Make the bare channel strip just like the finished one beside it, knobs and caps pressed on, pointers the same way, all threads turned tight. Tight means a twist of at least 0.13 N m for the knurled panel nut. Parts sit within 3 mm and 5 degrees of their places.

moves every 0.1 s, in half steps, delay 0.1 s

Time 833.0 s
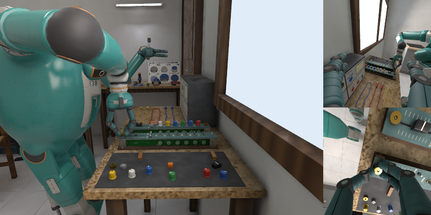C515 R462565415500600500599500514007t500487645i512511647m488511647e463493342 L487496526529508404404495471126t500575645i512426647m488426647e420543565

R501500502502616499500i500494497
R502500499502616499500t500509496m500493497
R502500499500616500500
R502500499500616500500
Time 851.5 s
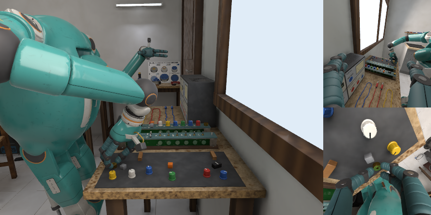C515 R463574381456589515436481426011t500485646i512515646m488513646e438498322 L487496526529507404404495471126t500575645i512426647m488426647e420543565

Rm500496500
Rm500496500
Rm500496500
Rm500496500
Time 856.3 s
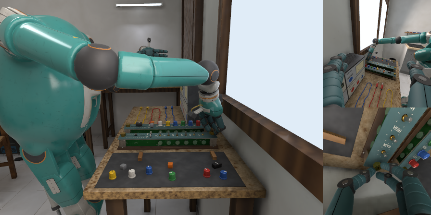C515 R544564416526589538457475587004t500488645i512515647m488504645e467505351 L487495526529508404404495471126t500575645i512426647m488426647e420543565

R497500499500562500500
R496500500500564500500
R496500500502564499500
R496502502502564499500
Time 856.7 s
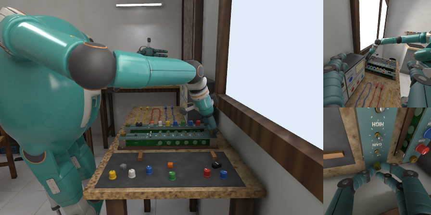C515 R544564416539589524495476597004t500488645i512515646m488503645e467505351 L487496526529507404404495471126t500575645i512426647m488426647e420543565

R496502502500558500500
R498500501500536500500e504518520
hold
hold
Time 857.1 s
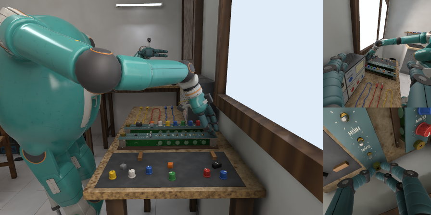C515 R544564416546588507533475591004t500488645i512515646m488503645e468508355 L487495526529507404404495471126t500575645i512426647m488426647e420543565

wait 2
Rt500502499i500495499
Rt500501500i500498500
Rt500499500i500501500m500501500e498510501
Rt500498500i500502500m500503500
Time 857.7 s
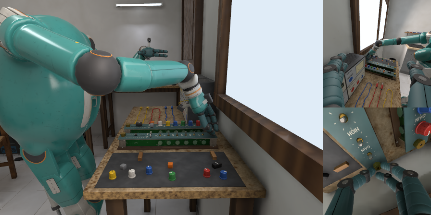C515 R543564416546589508533475591005t500487646i512516647m488503645e467509355 L487496526529508404404495471126t500575645i512426647m488426647e420543565

Rt500496500i500503500m500504500
R502498499500502500500t500495500i500504500m500505500
Rt500495500i500506500m500511501
Ri500504500m500511501
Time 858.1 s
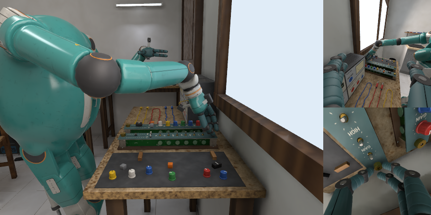C515 R543564416546589507534476591013t500483646i512519647m488508645e467510355 L487495526529508404404495471126t500575645i512426647m488426647e420543565

Ri500501500
Ri500497500
R500500500499494498500i500496500
R501500502494472494500e490508490
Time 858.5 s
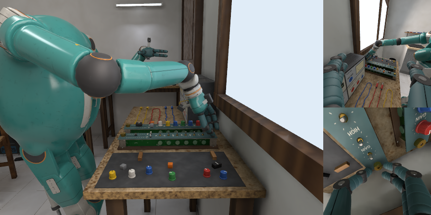C515 R544564416546588508532476592021t500481646i512520647m488518646e467509355 L487495526529508404404495471126t500575645i512426647m488426647e420543565

R499500503489450488500
R499500503486442483500
R501502502486448483500
R501502502493468490500
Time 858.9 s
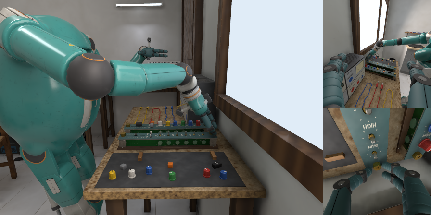C515 R544564417550585517497482598020t500481646i512518647m488518646e465510351 L487495526529508404404495471126t500575645i512426647m488426647e420543565

R500500500498488496500
R500500500
hold
hold
R500506500
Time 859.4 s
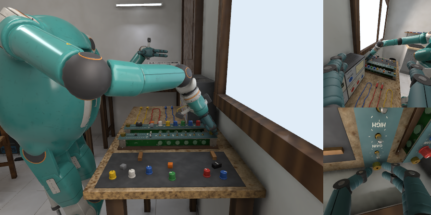C515 R544564417551584521487484598020t500481646i512518647m488518646e464509349 L487496526529508404404495471126t500575645i512426647m488426647e420543565

R500508500
R500506500
R500504500
hold
hold
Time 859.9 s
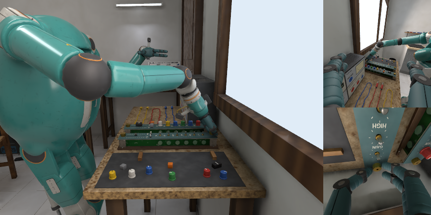C515 R544565417551583520487484598020t500481645i512518647m488518646e464510349 L487496526529508404404495471126t500575645i512426647m488426647e420543565

R500500500
R500498504t500499500
R505496513
R509498520
R499498514
R485498506t500501500
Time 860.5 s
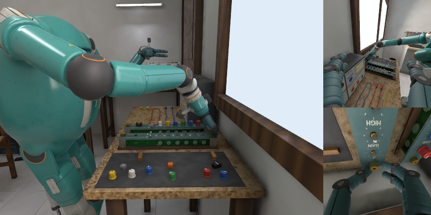C515 R545565419551584520487484598021t500479646i512518647m488518646e465510351 L487496526529508404404495471126t500575645i512426647m488426647e420543565

R475500500
R473500501t500505499
R474500507t500506499
R481500508t500507498
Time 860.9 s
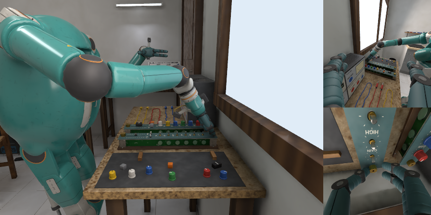C515 R540564419551583520487484598024t500477647i512518647m488518646e463511349 L487495526529508404404495471126t500575645i512426647m488426647e420543565

R503500485t500507498
R525500462t500506498e497486486
R532500467e502486495
R526500486t500499500e507492505
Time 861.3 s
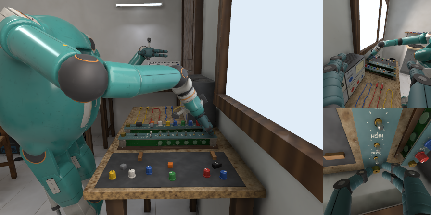C515 R542565415551584520487484598017t500483645i512518647m488518646e463509347 L487496526529508405404495471126t500575645i512426647m488426647e420543565

R524498498t500497501
R526500497500502500500
R525500491i500494498
R519500492i500493498
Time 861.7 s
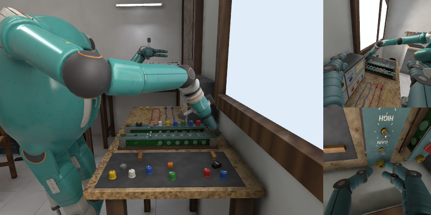C515 R547565415551584521487483598022t500481645i512523648m488518646e465509350 L487496526529507405404495471126t500575645i512426647m488426647e420543565

R495500516i500493498
R473500542i500494498
R469502535
R474500512i500501500
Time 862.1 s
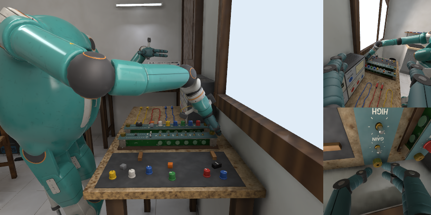C515 R545564419551584521487484598019t500480646i512516646m488518646e465510351 L487495526529508404404495471126t500575645i512426647m488426647e420543565

R475502500
R472502504t500504499i500503501
R473500510
R480500509t500506498
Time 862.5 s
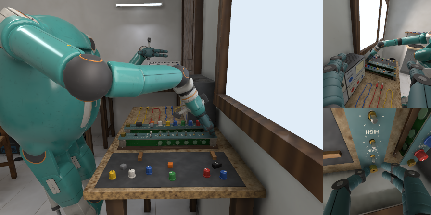C515 R540564419551584520488484598023t500477647i512517646m488518646e463510349 L487495526529508404404495471126t500575645i512426647m488426647e420543565

R505502484t500506498
R528500460t500505498
R534498466
R526500486t500499500
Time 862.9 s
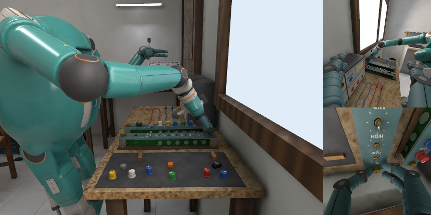C515 R542565415551584520488484598018t500483644i512518646m488518646e462510347 L487495526529507405404495471126t500575645i512426647m488426647e420543565

R524498498t500498501e510492510
R526500497e511490512
R525500491i500494499
R519502492i500493499
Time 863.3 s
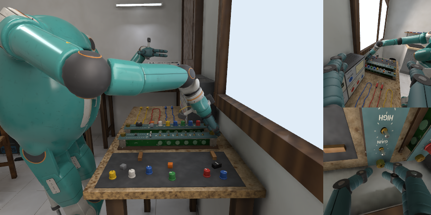C515 R547565415551584521487483598022t500481645i512523647m488518646e464508350 L487495526529507405404495471126t500575645i512426647m488426647e420543565

R495502516t500499500i500492498
R474500544
R467500536i500496499
R474500512i500500501
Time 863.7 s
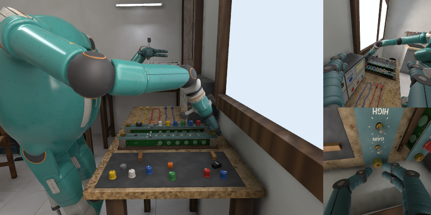C515 R546565418551584521488484598019t500481645i512516646m488518646e465509351 L487496526529508404404495471126t500575645i512426647m488426647e420543565

R475502500t500502500i500502501
R474502503t500504499
R475502509t500505499i500502500
R480502509t500507499
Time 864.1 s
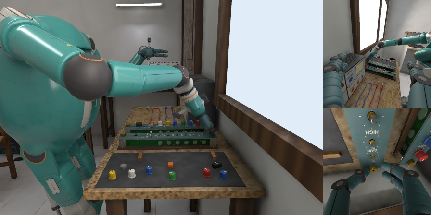C515 R541564419551583520488484598024t500476646i512517647m488518646e463510349 L487495526529508404404495471126t500575645i512426647m488426647e420543565

R503502485t500507498
R526500461t500506498
R534498466t500503499
R526500486t500499500
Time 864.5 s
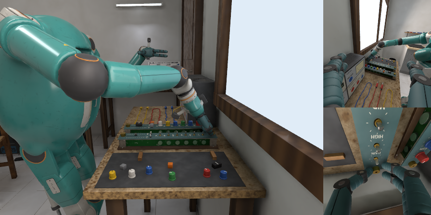C515 R542565415551584520488484598017t500483645i512518647m488518646e462509347 L487496526529508405404495471126t500575645i512426647m488426647e420543565

R524500498t500497501
R526500497
R525500491i500494499
R519500492i500493498e507492505
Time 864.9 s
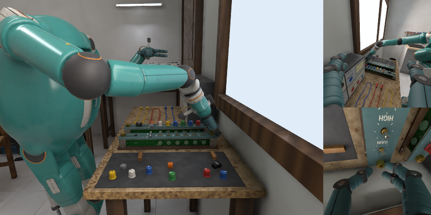C515 R547565415551584521487483598022t500481645i512523648m488518646e464509350 L487495526529507405404495471126t500575645i512426647m488426647e420543565

R495500516i500492498e507496508
R473500542e506506511
R469500535i500496499e500508504
R474502512i500501500e494504494
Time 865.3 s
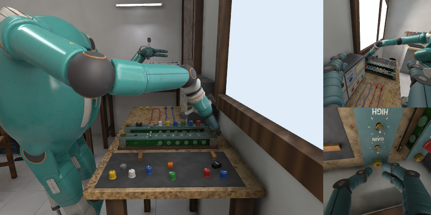C515 R546564418551584520488484598019t500481645i512516646m488518646e465509351 L487495526529508404404495471126t500575645i512426647m488426647e420543565

R476502502
R471502502t500504499i500503501
R473502508
R480502509t500506498
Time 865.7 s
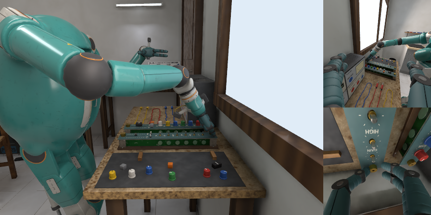C515 R540564419551583520488484598023t500477646i512517646m488518646e463510349 L487495526529508404404495471126t500575645i512426647m488426647e420543565

R504502486t500506498
R528500460t500505499
R533498464
R526500486t500499500
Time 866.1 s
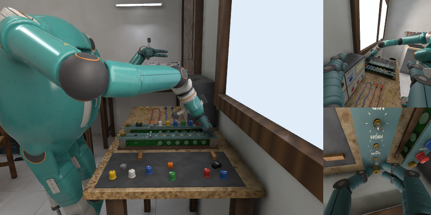C515 R541565416551584520488484598018t500483645i512518647m488518646e462509347 L487496526529507404404495471126t500575645i512426647m488426647e420543565

R524500498
R526500497t500497501i500496499
R525500491i500494498
R518500491i500493498
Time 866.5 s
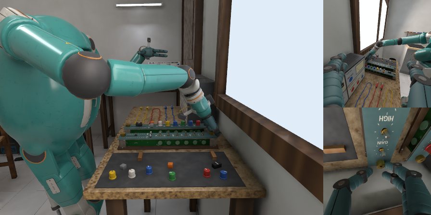C515 R547565415551584521487483598022t500481645i512523648m488518646e464509350 L487495526529507405404495471126t500575645i512426647m488426647e420543565

R491500505i500492498
R465500523i500493498
R468502520e497500495
Ri500495498
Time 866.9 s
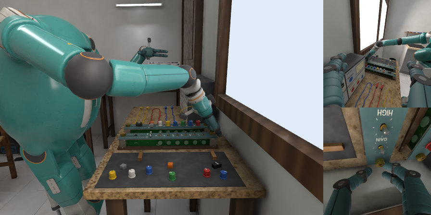C515 R544565417551584521488483598019t500481646i512517646m488518646e464509349 L487496526529508404404495471126t500575645i512426647m488426647e420543565

Ri500501500
R501500502i500503501
hold
hold
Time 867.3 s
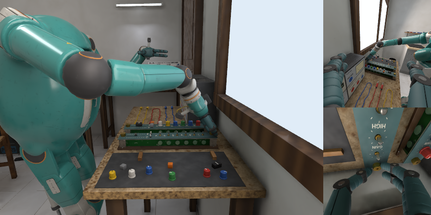C515 R544565417551584520488484598019t500481646i512517646m488518646e464509349 L487496526529508404404495471126t500575645i512426647m488426647e420543565

hold
R501500502
hold
hold
hold
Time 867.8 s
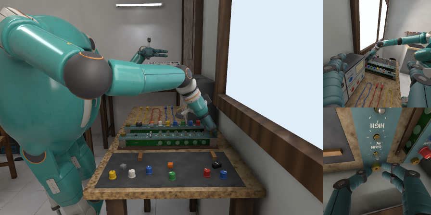C515 R544565417551584520488484598020t500481646i512518646m488518646e464509349 L487495526529508404404495471126t500575645i512426647m488426647e420543565

R504500512
R507500521
R499500514
R485500506
